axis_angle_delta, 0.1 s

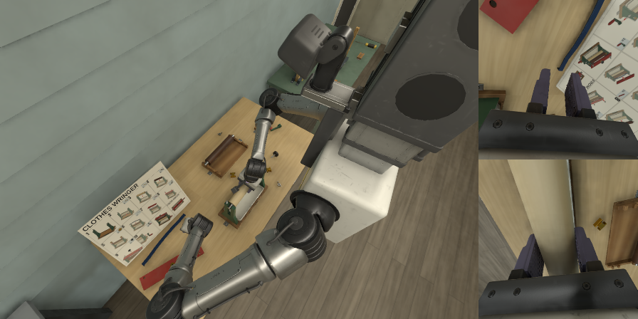R 300 -6 192, 14 8 -99, 99 -9 13, 44. L 414 299 159, 41 8 -91, 89 18 42, 24. Base. Camera 120 449 1203, 24 -48 -85, -86 -51 4

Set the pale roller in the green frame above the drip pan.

right position: 0.0 0.3 -1.4; rotation: 1.00 -0.02 0.00 1.0; gripper: 3.4
left position: 0.0 0.1 0.0
base: 0.0 0.0 0.0
